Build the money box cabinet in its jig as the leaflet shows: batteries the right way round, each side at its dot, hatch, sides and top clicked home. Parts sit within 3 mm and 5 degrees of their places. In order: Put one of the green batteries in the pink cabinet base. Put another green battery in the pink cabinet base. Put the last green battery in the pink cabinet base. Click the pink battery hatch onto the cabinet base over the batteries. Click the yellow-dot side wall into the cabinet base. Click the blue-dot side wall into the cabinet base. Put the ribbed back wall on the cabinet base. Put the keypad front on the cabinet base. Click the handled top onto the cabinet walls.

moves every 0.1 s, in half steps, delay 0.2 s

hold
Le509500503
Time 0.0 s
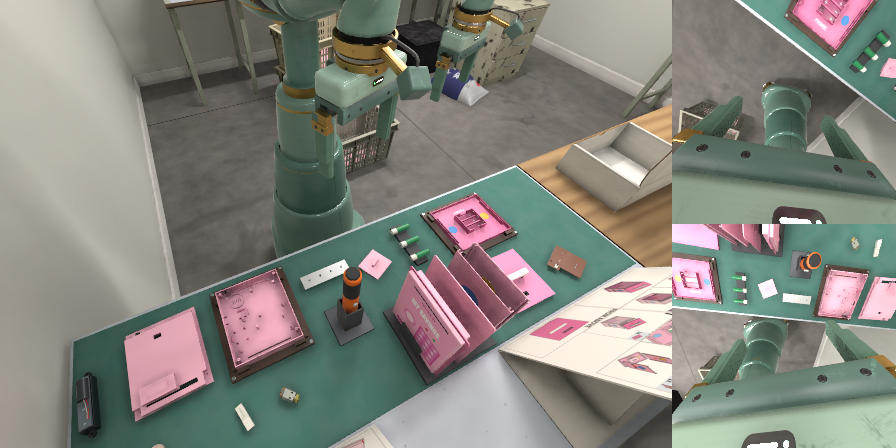C552 R509575341500600500429500429110e476537402 L568595423500600500430500429110e536545487

Le524500510
Le532500514
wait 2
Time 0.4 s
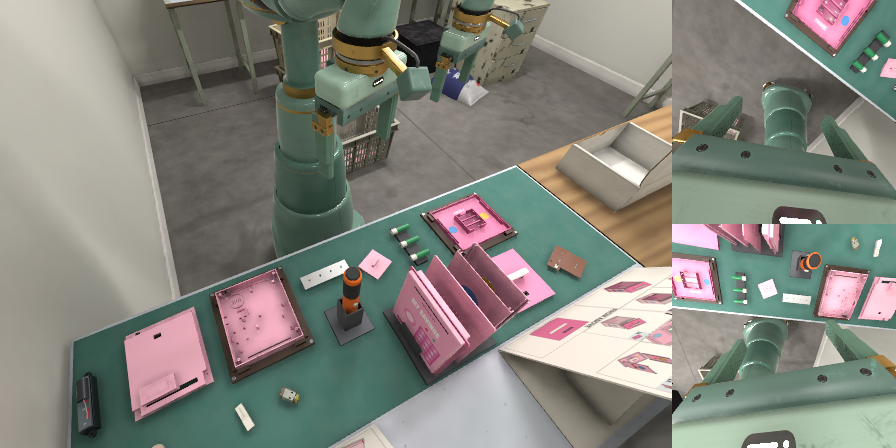C552 R509575341500600500429500429110e476537402 L568595423500600501430501429110e538545488

R498498501 L498498501
hold
hold
hold
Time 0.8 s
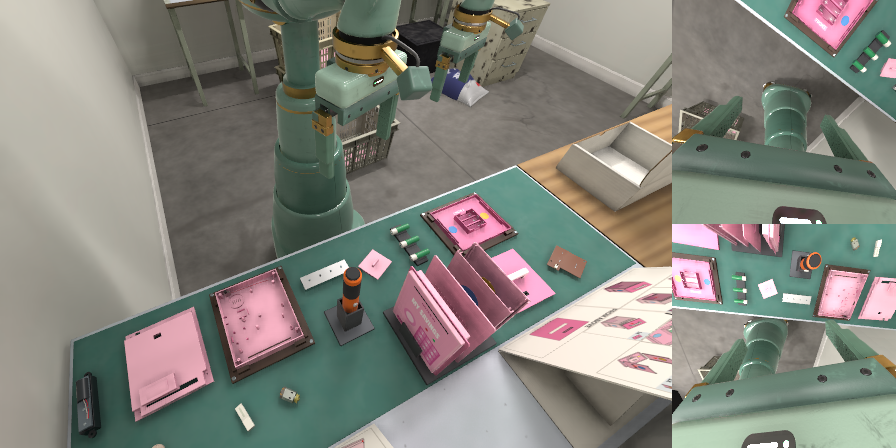C552 R509575341500600500429500429110e476537402 L568595423500600501430500429110e540545489

B500500497
B500500489
B501500479
B501500468
B501500459
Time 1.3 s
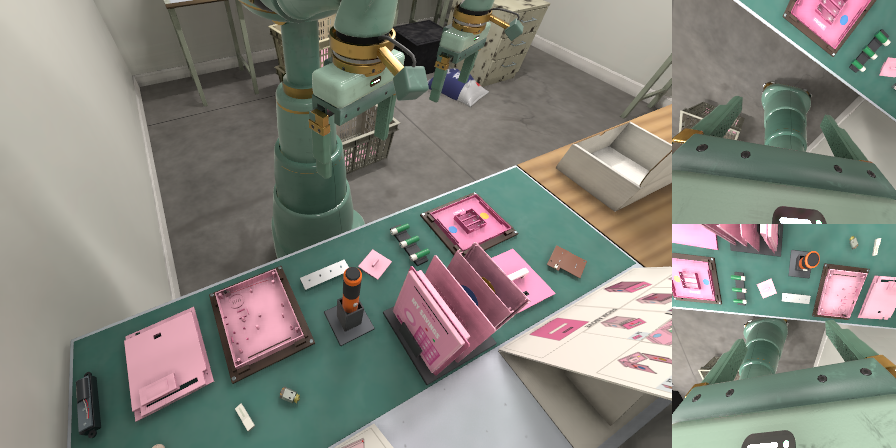C552 R507575340500600500428500430110e475537402 L567595422500600501429500430110e540545488

B501500450
B502500442
B502500434
B502500428
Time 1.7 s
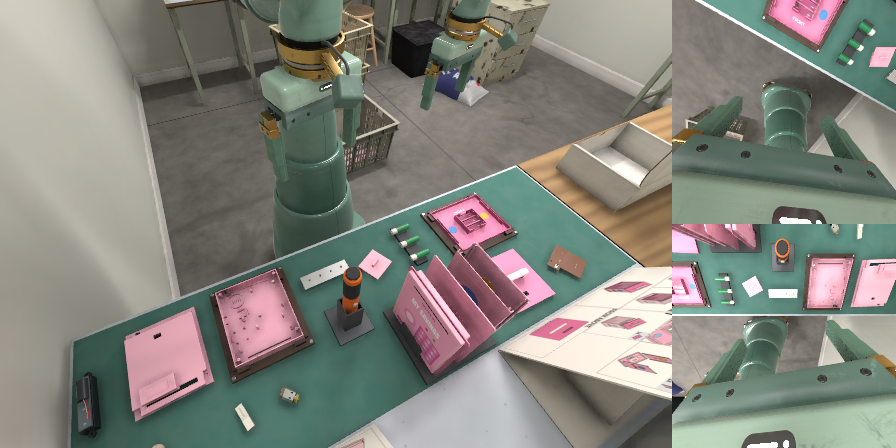C552 R492575338500600500421500439110e467537403 L561595412500600501421500439110e542545481

B502500424
B502500420
B502500418
B502500417
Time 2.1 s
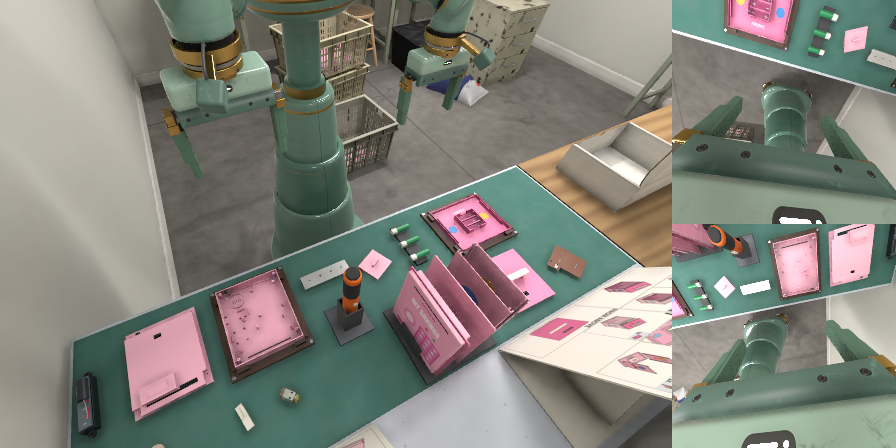C552 R464575337500600500410500457110e453537406 L547595395500600501410500456110e542545467

B502500418
B502501420
B502501423
B502500428
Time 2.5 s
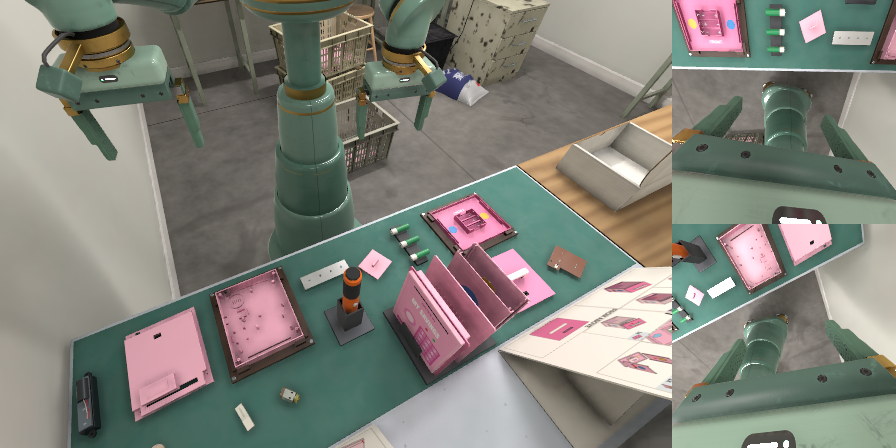C552 R432575344500600500402501480110e438537414 L526595381500600501402501479110e539545451

B502500434
B502500440
B501500448
B501500458
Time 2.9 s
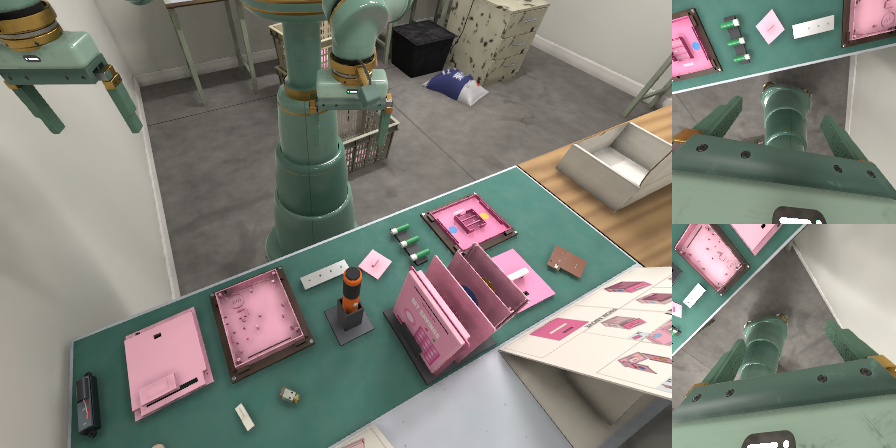C552 R406575356501600500400501501110e427537423 L506595372501600500400501500110e534545438

B501500467
B501500477
B500500488
hold
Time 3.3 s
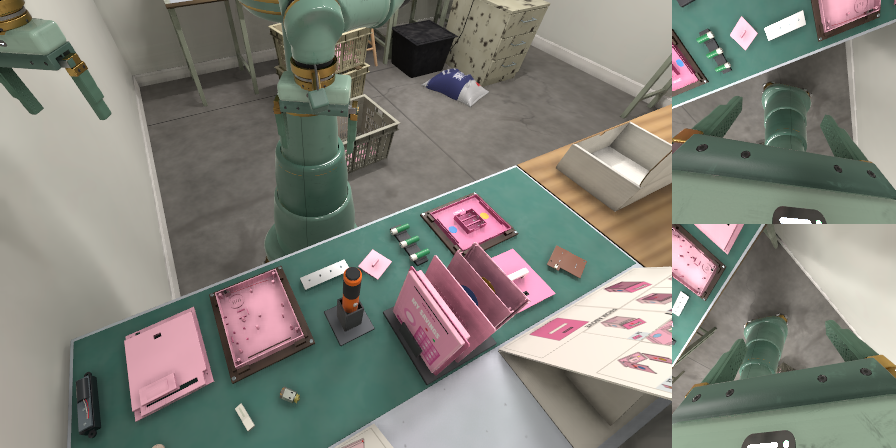C552 R392575367501600500401501514110e421537430 L493595369501600500401501513110e529545431

hold
hold
hold
hold
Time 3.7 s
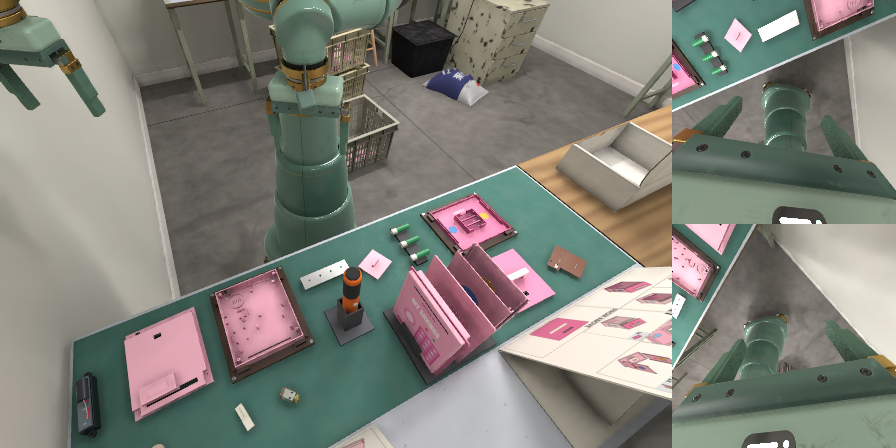C552 R390575369500600500401500516110e421537431 L491595369501600500401500515110e528545430

L499498498
L502492489497500500500e509498491
L504484475492500503500e524494476
L509474460488500504500e543488460
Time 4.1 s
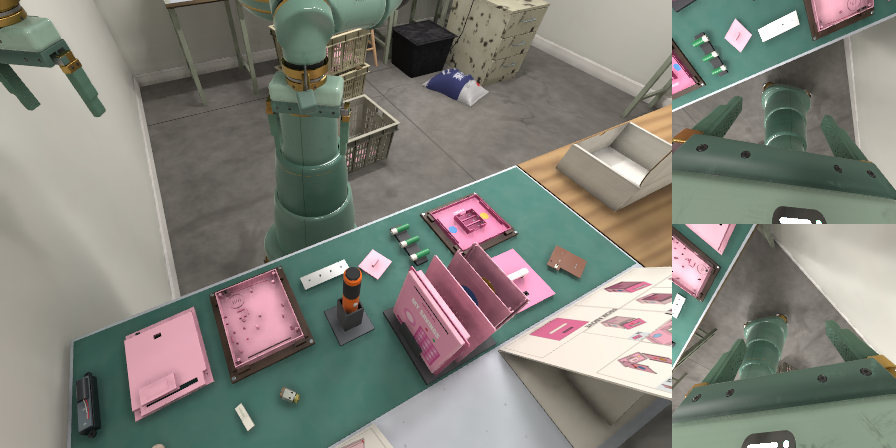C552 R390575368500600500401500516110e421537431 L491594369501600500401500515110e528545430

L514464446486500505500e557478446
L524456440486498505500e571468434
L535452439486496505500e585456426
L553452443490492502500e598440424
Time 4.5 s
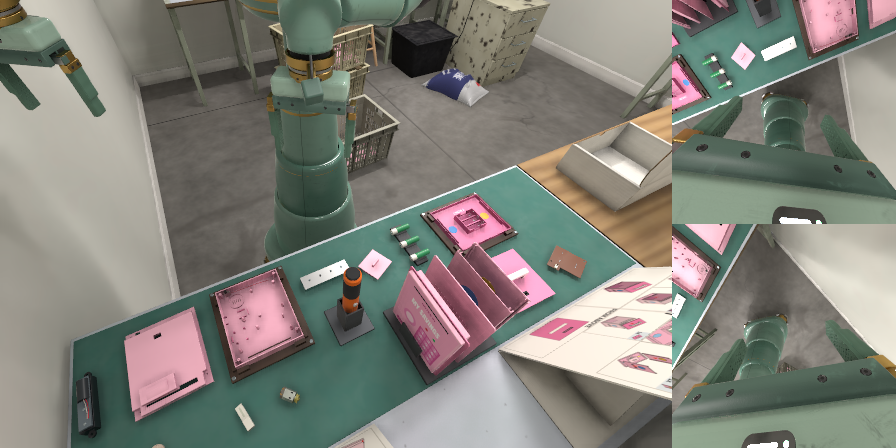C552 R390575368500600500401500516110e421537431 L493588359498600491401500515110e536543422

L572454452496488501500e606424428
L590458462501482502500e611412439
L608462473506476501500e612404454
L622462486510468500500e608400469
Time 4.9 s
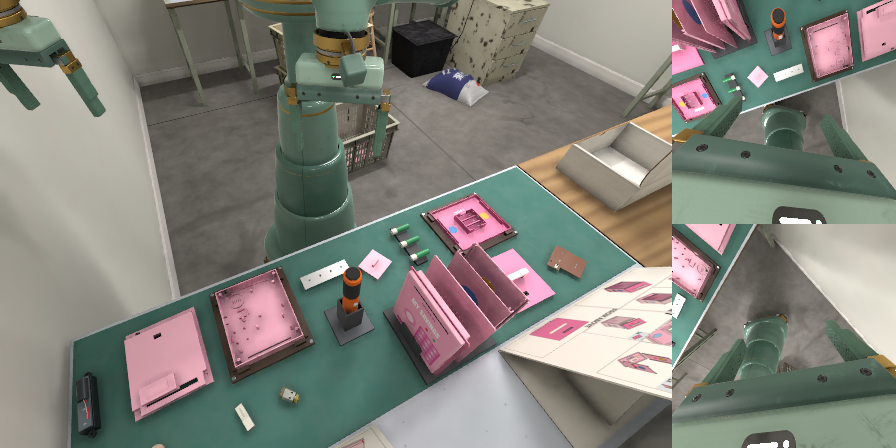C552 R390575368500600500401500516110e421537431 L505579348499599485400500508110e556531407

L626464500513462501500e600400486
L623466509514458502500e592406502
L612468514514456502500e576418511
L594472520512460504500e560434517
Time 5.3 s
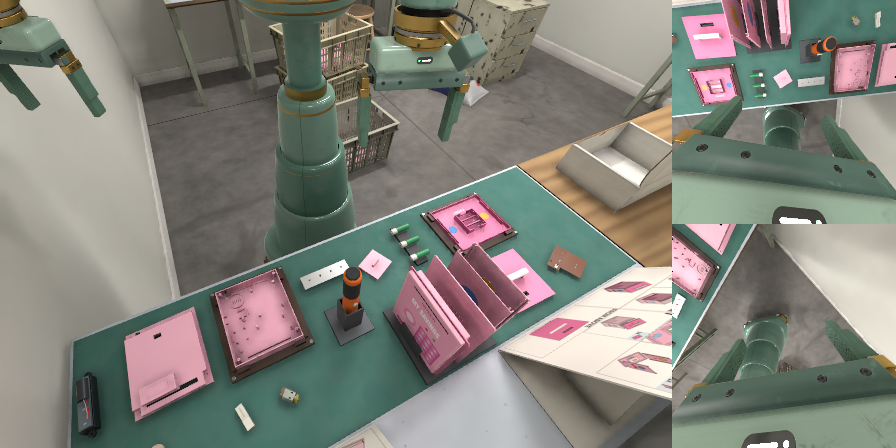C552 R390575368500600500401500516110e421537431 L530571346501600491401500484110e579511401

L573478520509468503500e547448518
L550484516507476503500e530468515
L527490508506486501500e515482507
L509496503
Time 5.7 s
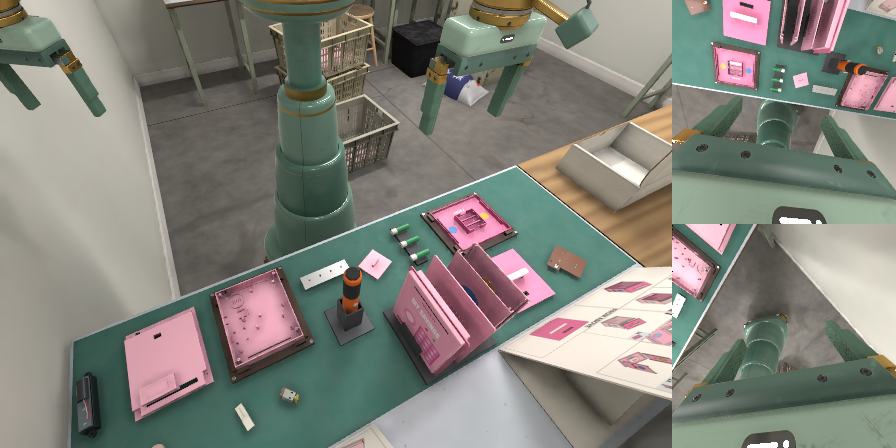C552 R390575368500600500401500516110e421537431 L549566349501600498409500459110e592496404

hold
L500500500500500500500
hold
hold
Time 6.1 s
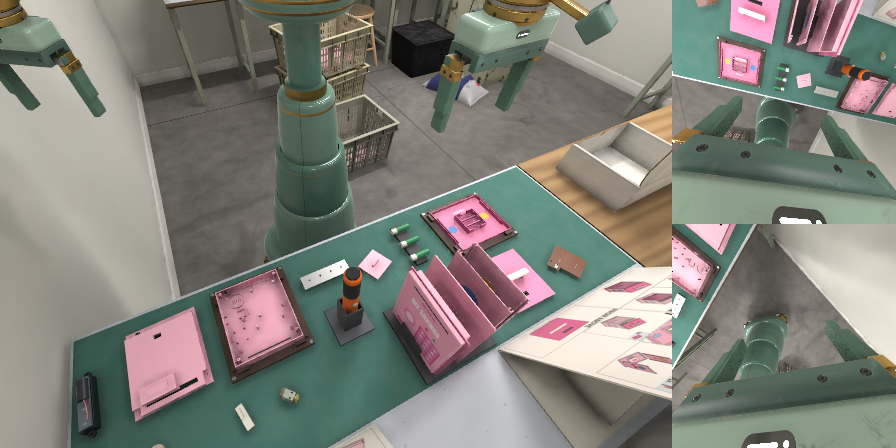C552 R390575368500600500401500516110e421537431 L551566350500600500411500455110e594494405

R500506500 L500506503
R500514500e500514500 L498514501e500518500
R501524502e500528500 L500524500e500530500
R500534503e500538500 L500532500e500538500
R500540500e500540500 L500538500e500542500
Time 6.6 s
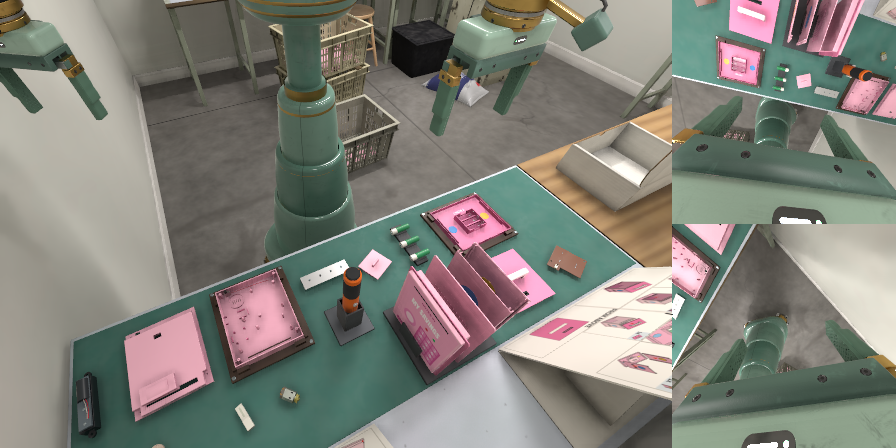C552 R390577368500600500401500516110e421538431 L551568350500600500411500455110e594495405

R500548500e500542500 L498548501e498548501
R500552500e503542500 L500554500e498550501
R500548500e503542500 L501548502e500546500
R500542500e502542499 L500540503e500544500
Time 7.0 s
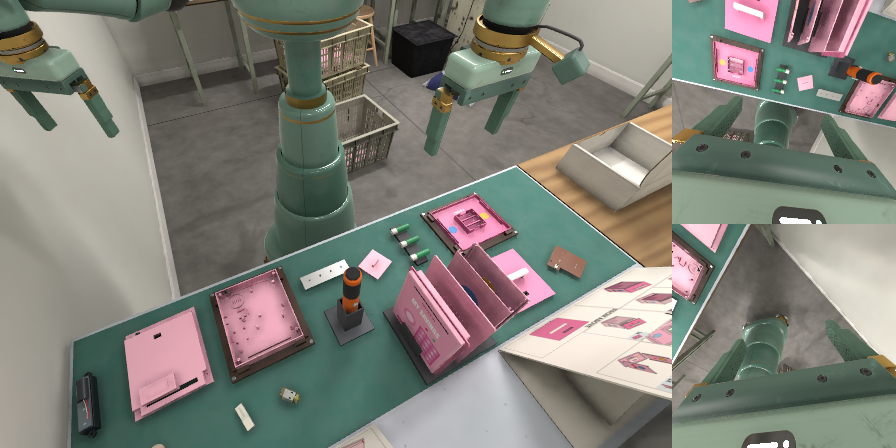C552 R390586368500600500401500516110e421546431 L551577350500600500411500455110e594504406

R498538501e500542500 L498538501e500542500
R500538503e500542500 L500538500e500542500
R500540503e500542500 L500540500e502542499
R500540500e499542498 L501540502e502542499
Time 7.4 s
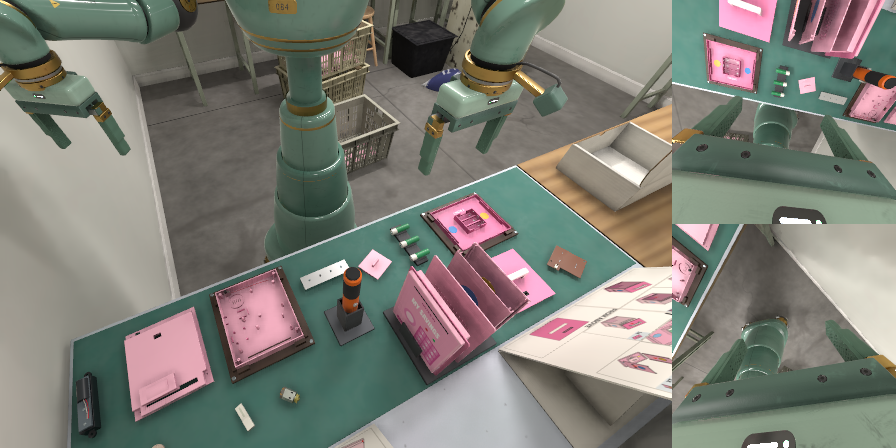C552 R390596368500600500401500516110e421555431 L551587350500600500411500455110e594514406

R500542500e499544498 L501542502e502542499
R500540500e499544498 L500540500e502544499
R500542500e500544500 L498542501e500544497
R500540500e499544498 L498542501e502542499
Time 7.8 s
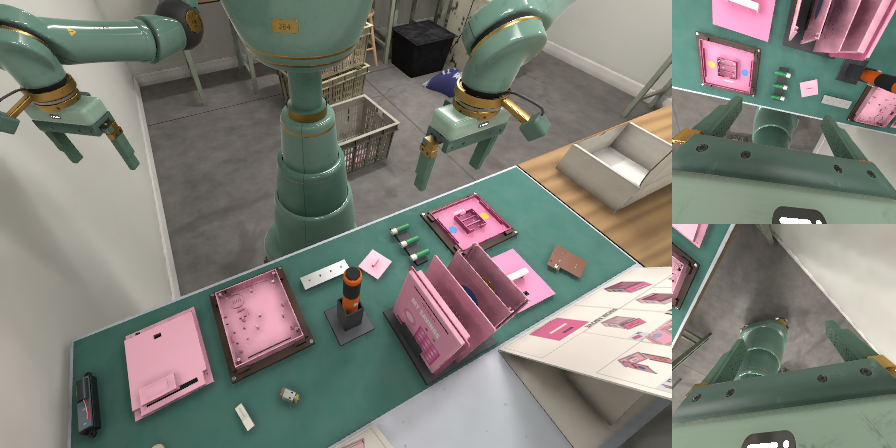C552 R390605369500600500401500516110e421564431 L551595350500600500411500455110e594523406

R501544502e500544500 L501544502e502544499
R501542502e500544500 L500540500e502544499
R500538500e499544498 L500538500e502542499
R498540501e499544498 L501540502e502542499
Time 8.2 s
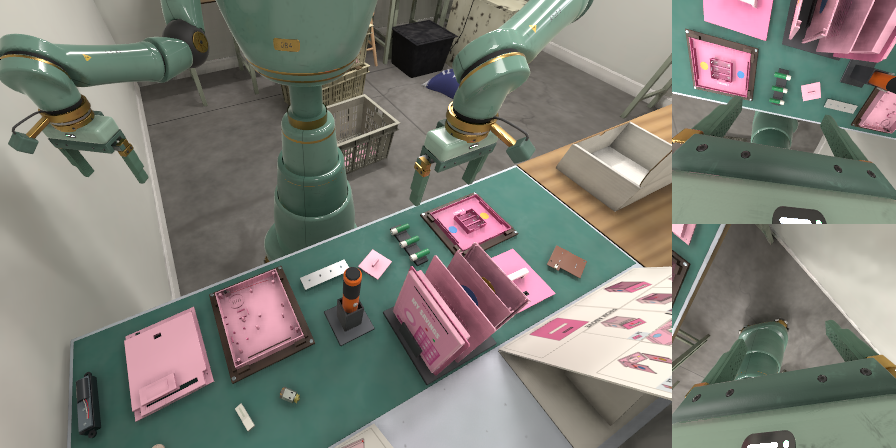C552 R390614369500600500401500516110e421574431 L551605350500600500411500455110e595532405

R498542501e500544497 L501542502e502542499
R501542502e500544497 L501542502e500544497
R500540500e499544498 L500540500e500542497
R500538500e499544498 L500538500e502540496
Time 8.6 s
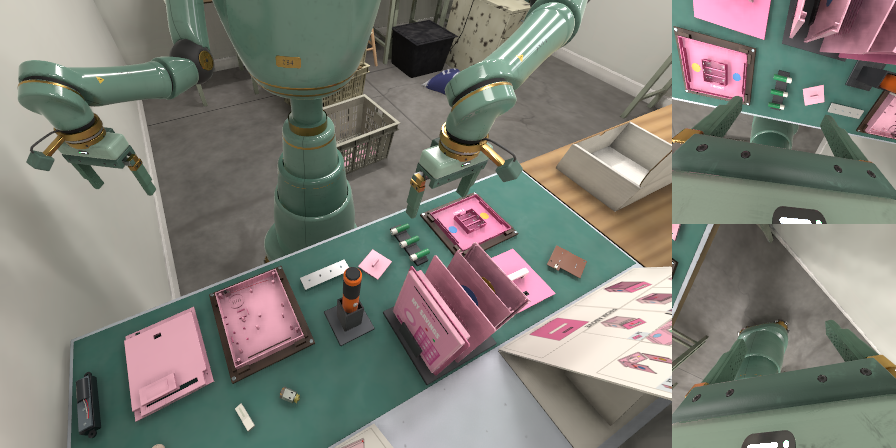C552 R390623369501600500401500516110e421583431 L551613350500600500411500455110e595541405

R500538500e499546498 L500538500e503542498
R501542502e499548498 L498542501e503546498
R498544501e499548498 L501544502e503546498
R498540501e498548497 L501540502e503544498
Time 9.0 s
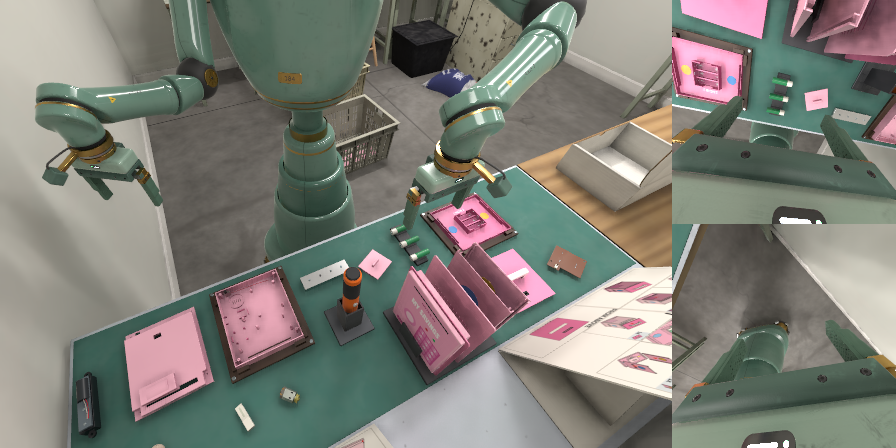C552 R390631368500600500401500516110e421593431 L551622350500600500411500455110e595550405

R500534500e495548496 L500534500e505540497
R500526500e493540497 L498524501e505534497
R500516500e496526498 L500514500e502522499
L500506500
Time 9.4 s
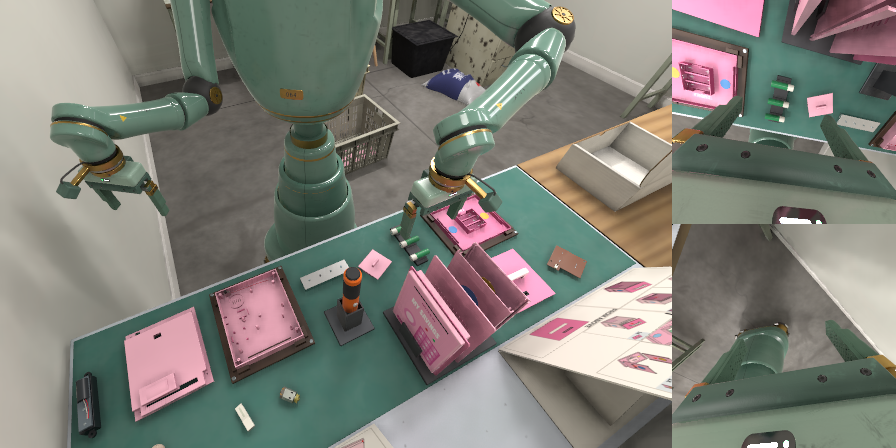C552 R390639368500600500401500516110e421603430 L551630350500600500411500455110e596559404

hold
hold
hold
hold
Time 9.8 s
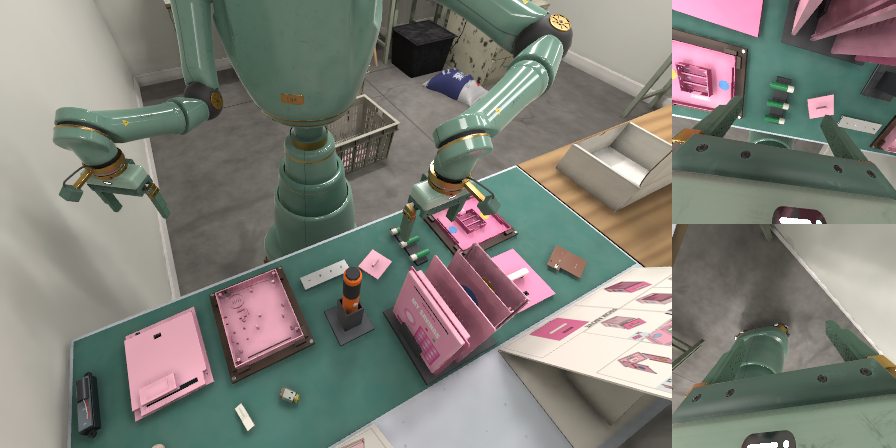C552 R390640368500600500401500516110e420606430 L551631350500600500411500455110e597562404

L501516502500500500460
L503532500500500500460
L504550499500502500472
L506558498
L503556500
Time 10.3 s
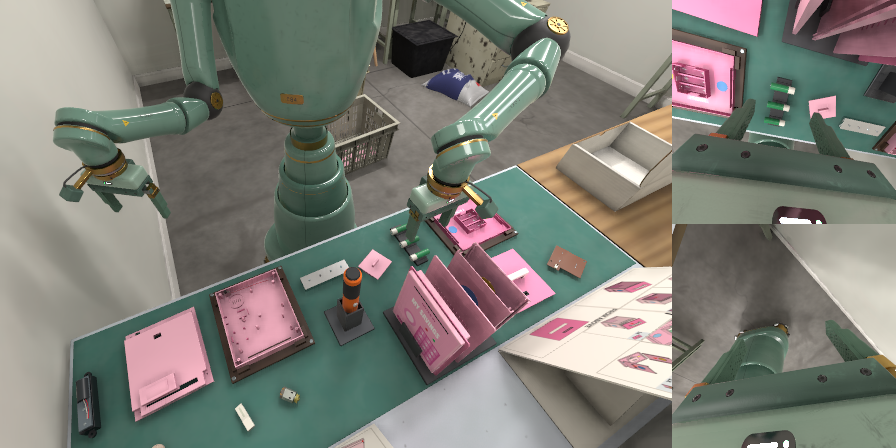C552 R390641368500600500401500516110e420606430 L551635350500600500411500455070e596563404

L501546502500500500500
L500534500
L500526500
L503514500
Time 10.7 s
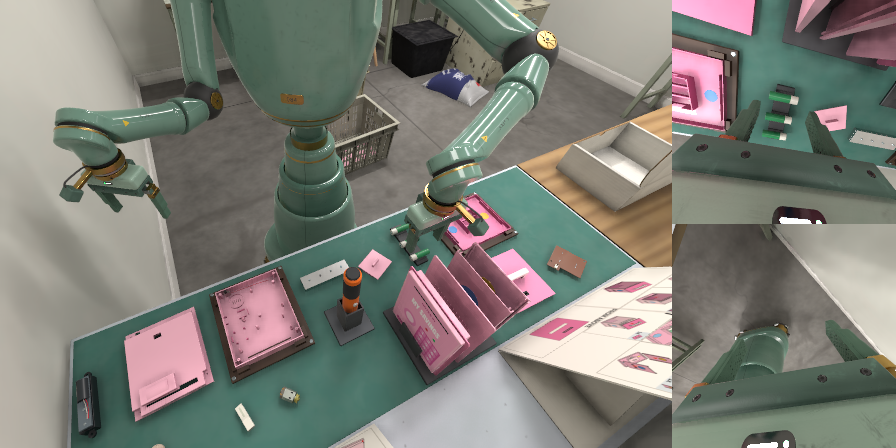C552 R390641368500600500401500516110e420606430 L552646350500600501410500456064e594568404

hold
L498498501500500500500
hold
hold
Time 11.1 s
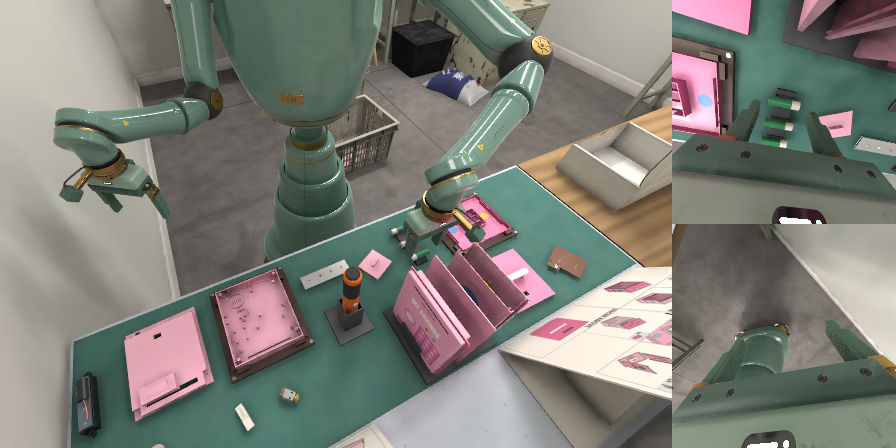C552 R390641368500600500401500516110e420606430 L552650350500600501410500456064e593570404

L500500500
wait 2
L521500502500494500500
L545498505500488500500
R501498502 L566498508500478500500
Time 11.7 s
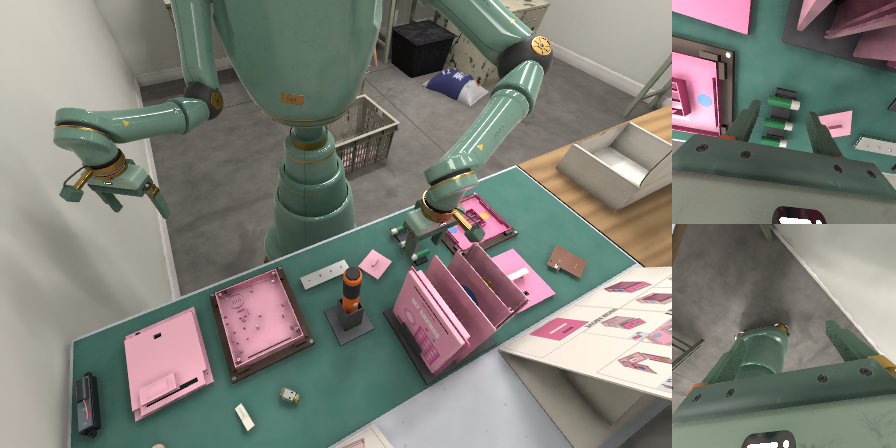C552 R390641368500600500401500516110e420606430 L552649350500600501410500456064e593570404

L575500509500472500500
L575500506500470500500
L568500506500472500500
L558500506500478500500
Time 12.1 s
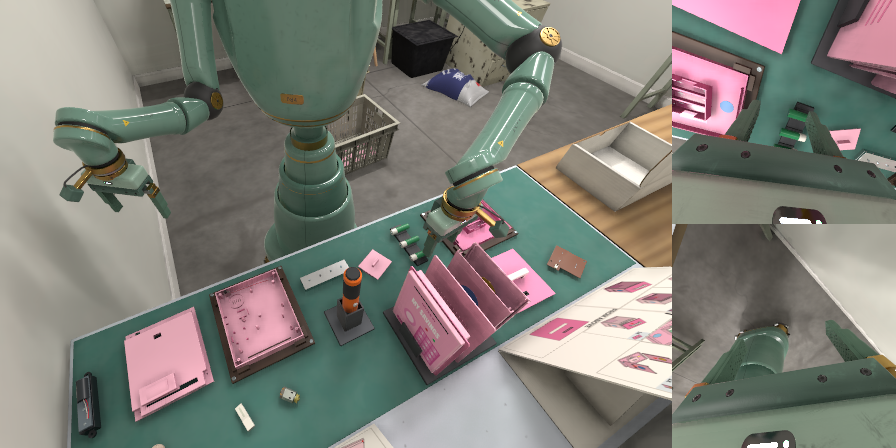C552 R390640368500600500401500516110e420606430 L564649351500600501418500443064e598567408

L549498505500482500500
L537498504502488499500
L527500503502492499500
L514500502
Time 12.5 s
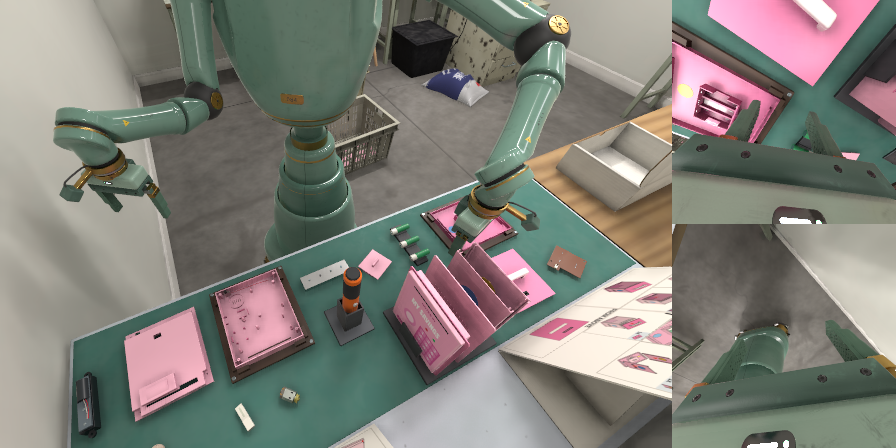C552 R390641368500600500401500516110e420606430 L577649352500600501428500430064e602564412

hold
hold
hold
hold
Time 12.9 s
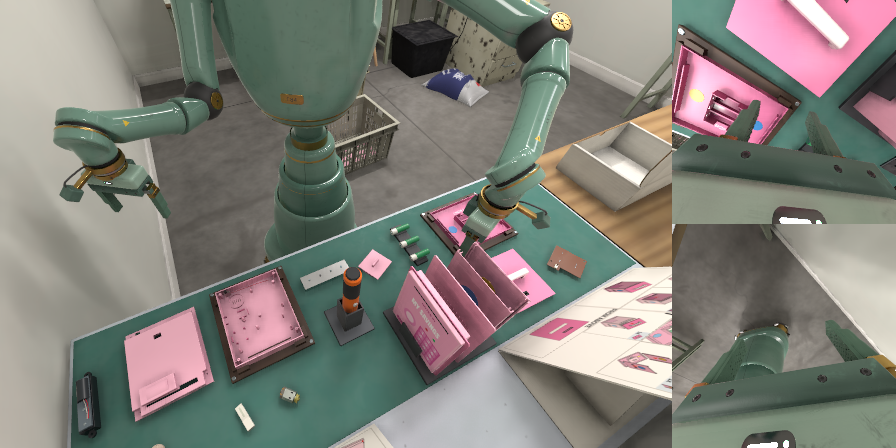C552 R390641368500600500401500516110e420606430 L581649353500600502431501428064e602563413

hold
hold
L498498501
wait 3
L483500500500504500500
L463500496499510498500
L441498495499520498500
L429498493500528500500
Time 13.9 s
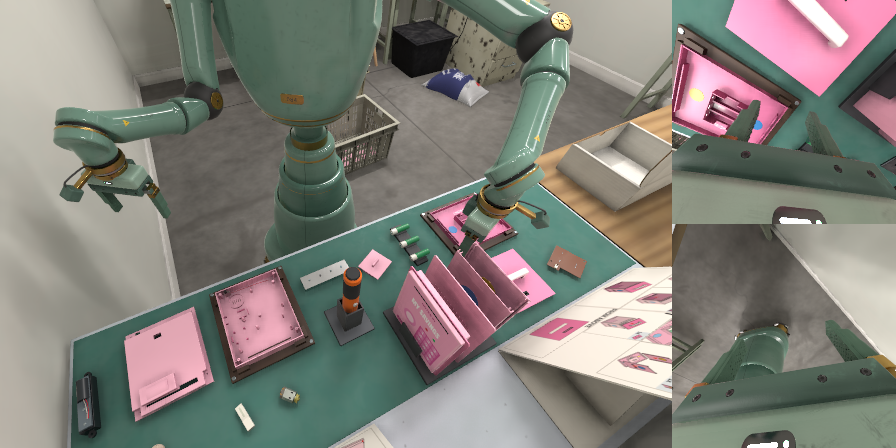C552 R390640368500600500401500516110e420606430 L579649353500600501430501428064e602564413

L424500492498530501500
L428500494500530500500
L436498496500524500500
L448498495500518500500
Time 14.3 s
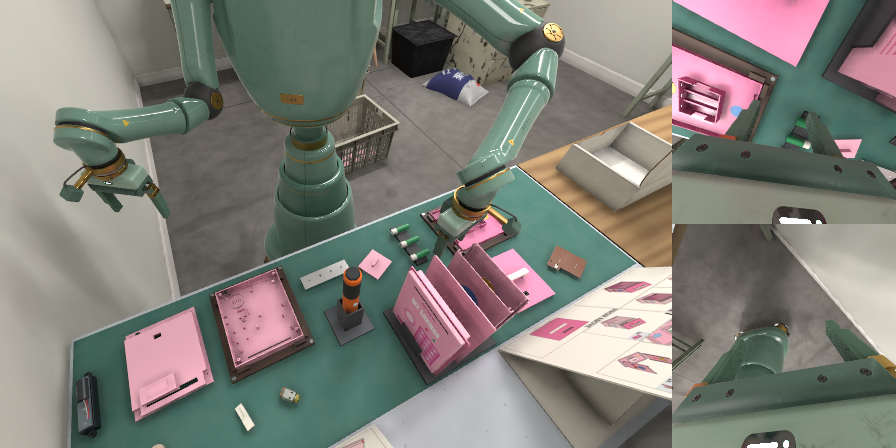C552 R390641368500600500401500516110e420606430 L565649351501600501419501442064e598567409

L461498496500512500500
L472500498500508500500
L486500500
L494500502500502500500
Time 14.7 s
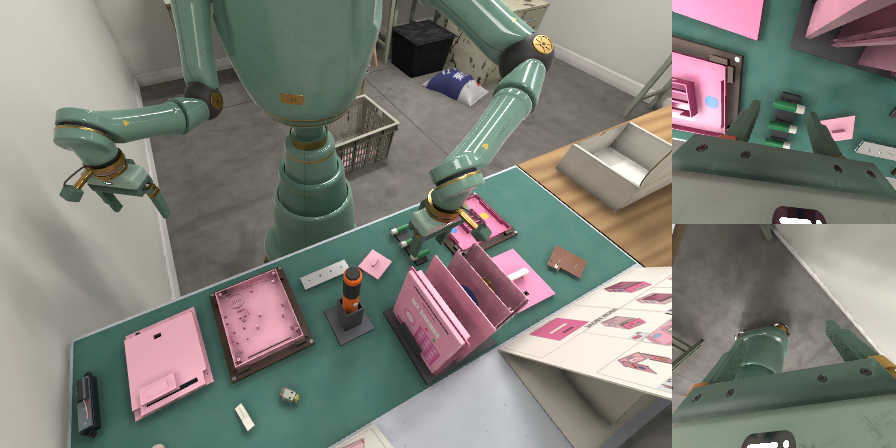C552 R390641368500600500401500516110e420606430 L554649350501600501411501454064e593570405

hold
hold
hold
L501512502
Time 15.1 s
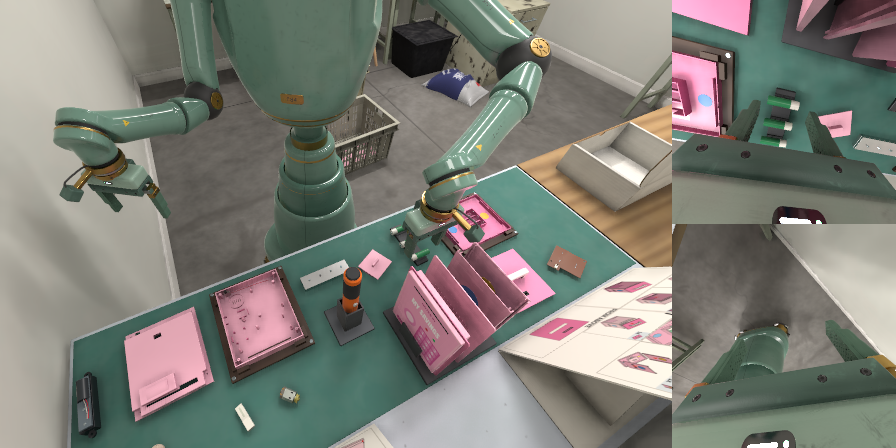C552 R390641368500600500401500516110e420606430 L552649350501600501410501456064e592570404

L501526502500500503500
L500530500
L502522499
L501512502
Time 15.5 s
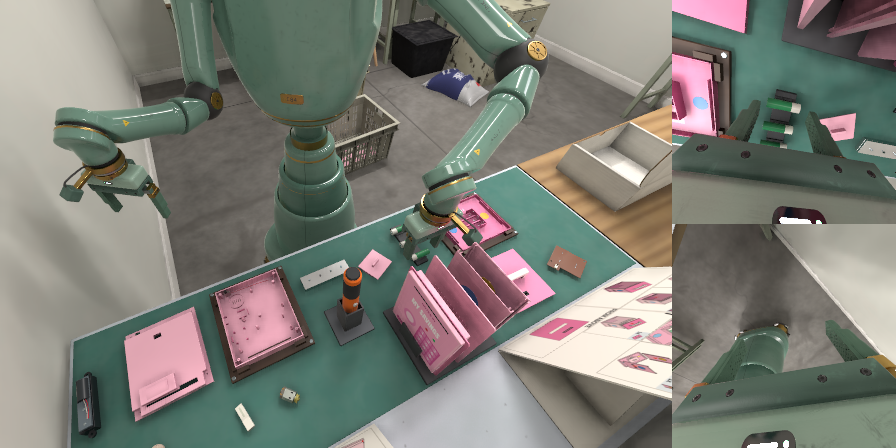C552 R390641368500600500401500516110e420606430 L552653350500600501410500456064e592572404

hold
hold
hold
L500498500500500500480
hold
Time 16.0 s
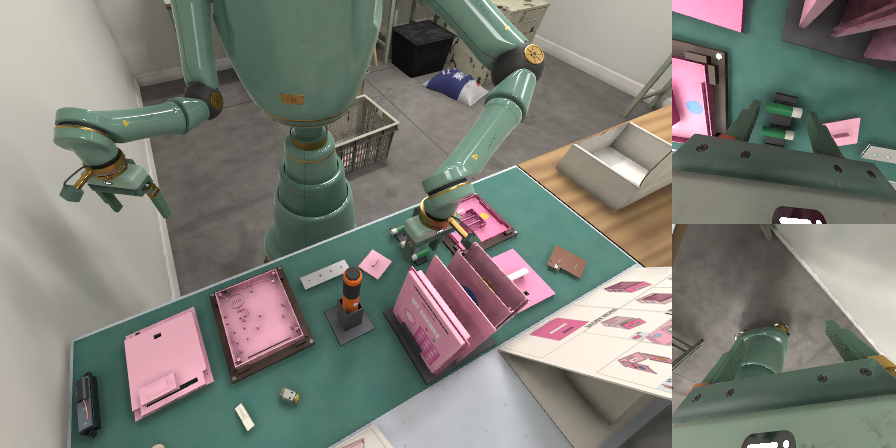C552 R390641368500600500401500516110e420606430 L552655350500600501410500456064e591573404

hold
hold
L501488502
L505466504500502500495
